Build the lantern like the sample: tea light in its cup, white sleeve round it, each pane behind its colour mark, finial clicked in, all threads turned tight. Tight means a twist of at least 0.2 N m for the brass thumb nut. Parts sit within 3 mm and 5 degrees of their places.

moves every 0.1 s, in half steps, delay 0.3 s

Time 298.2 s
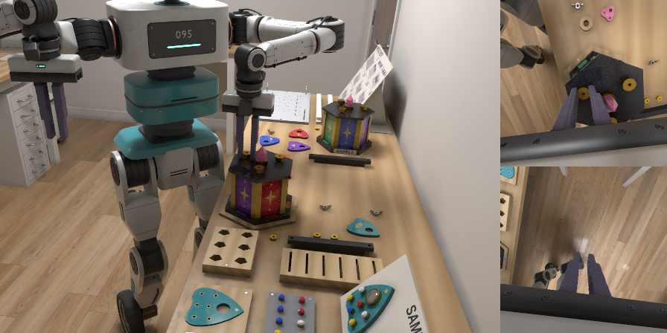C527 R399600476500600500400500496016e335556508 L503633526500600500592500460023e559560575

L503500501500610500500
L503500501500608500500
L502500499500608500500
L502500499500608500500
L502500499500608500500
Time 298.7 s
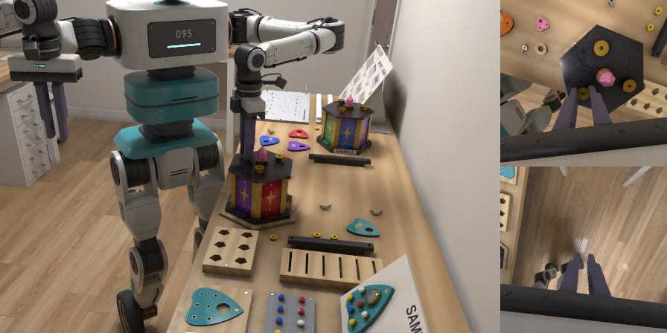C527 R399600476500600500400500496016e335556508 L503633526500600500514500401023e559561576

L502500499500610500500
L502500499500604500500e501494502
L502500499500566500500
hold
hold
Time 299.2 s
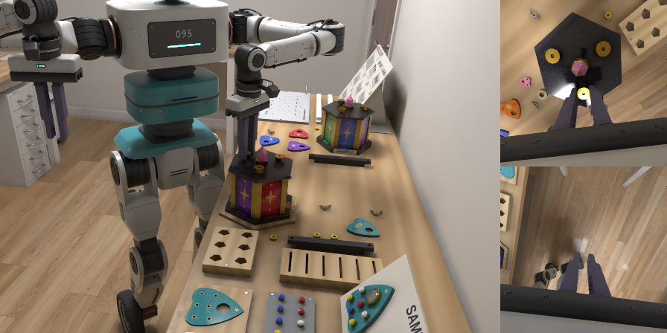C527 R399600476500600500400500496016e335556508 L503633526500600500424500435023e559561576

hold
L502500499500540500500
L502500499500572500500
L502500499500556500500
hold
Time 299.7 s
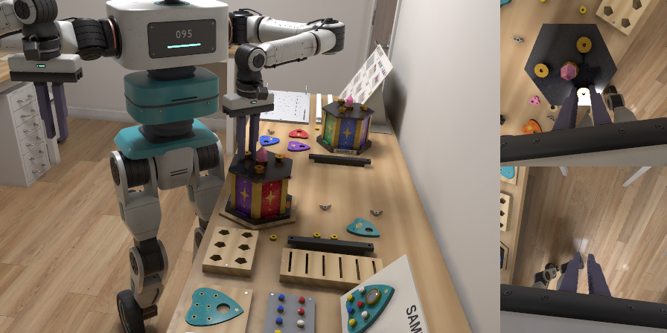C527 R399600476500600500400500496016e335556508 L503633526500600500412500453023e559561576

hold
hold
L501500502500542500500
L501500502500572500500
L501500502499554498500
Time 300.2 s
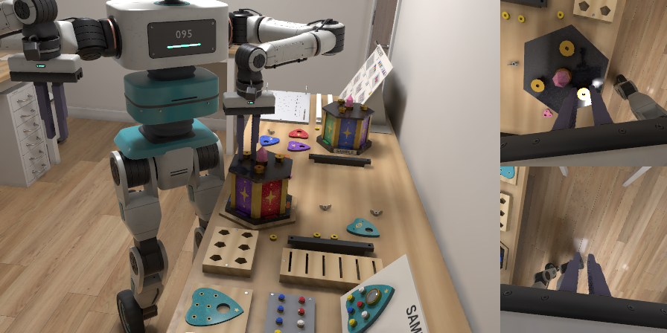C527 R399600476500600500400500496016e335556508 L503633526500600500402500482024e559562576

L501502502499522498500
hold
hold
L501500502500502500510
L501500502500502500509
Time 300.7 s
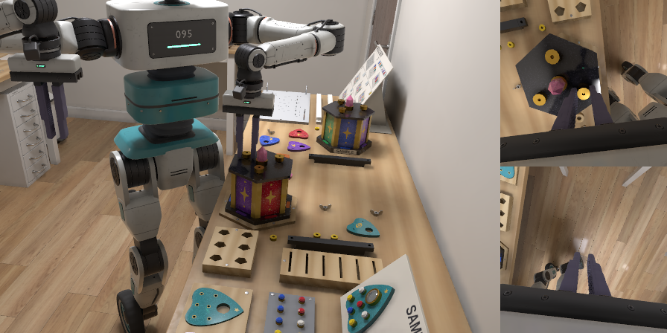C527 R399600476500600500400500496016e335556508 L503633526500600499401500516025e560562576

hold
hold
L499498498
L499480498
L500462500
L500454500
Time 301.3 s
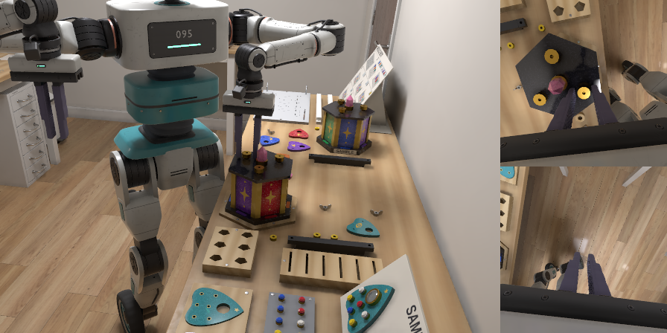C527 R399600476500600500400500496016e335556508 L503633526500600500401500517034e560562576

L503456501
L510462505500496500500
L523466514502490499500
L542458525502482499500
L558448534501476502500e532476560
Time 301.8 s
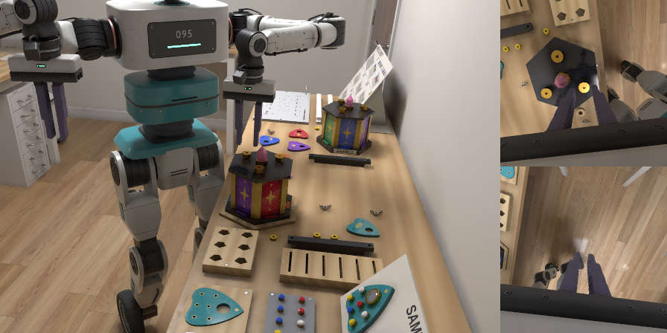C527 R399600476500600500400500496016e335556508 L504622526500600499401500516034e560557577

L563446538501472502500e532474568
L560450537500474500500
L546462527502480499500
L530474517502488499500
L514488507
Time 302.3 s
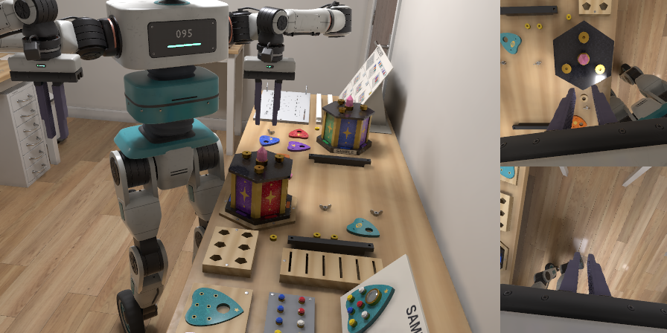C527 R399600476500600500400500496016e335556508 L519609535499600499400499494034e567551592

L504496502500498500500
L500500500
hold
hold
hold
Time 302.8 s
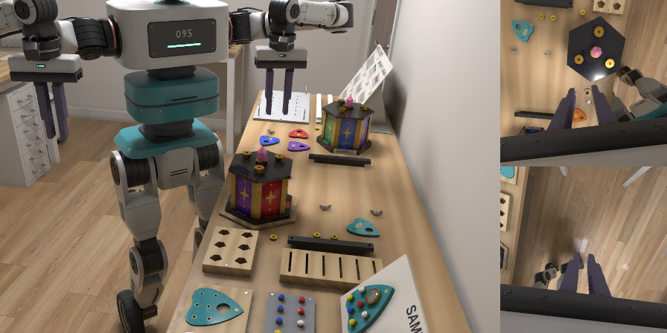C527 R399600476500600500400500496016e335556508 L523606537500600500401500489034e569550596

hold
hold
hold
hold
hold
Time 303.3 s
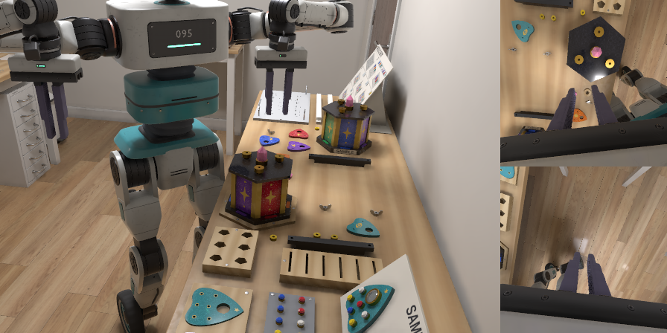C527 R399600476500600500400500496016e335556508 L523606537500600500401500489034e569550596

hold
hold
hold
hold
hold
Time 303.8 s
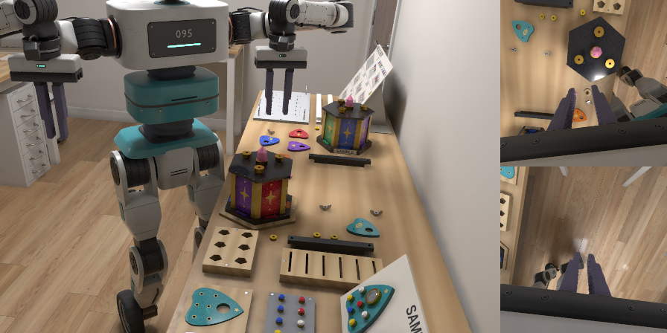C527 R399600476500600500400500496016e335556508 L523606537500600500401500489034e569550596

done
